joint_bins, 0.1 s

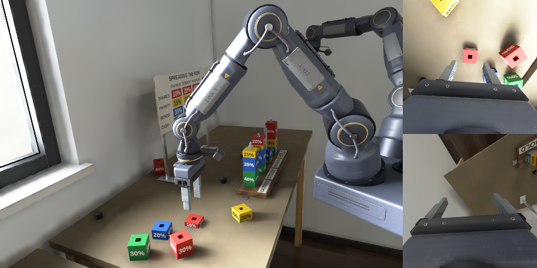R joints 10 30 10 62 -24 79 -8, 578 -329 325, 17 2 -98, -11 99 0, 110. L joints 41 26 -16 98 -8 41 -15, 307 551 80, 0 0 -100, -56 83 0, 63. Torso joints 536. Base. Camera -318 910 493, 80 -52 -29, -56 -83 -6

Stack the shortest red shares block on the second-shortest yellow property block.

128 128 128 128 128 128 128 255 130 134 129 128 129 121 127 146 128 128 128 128
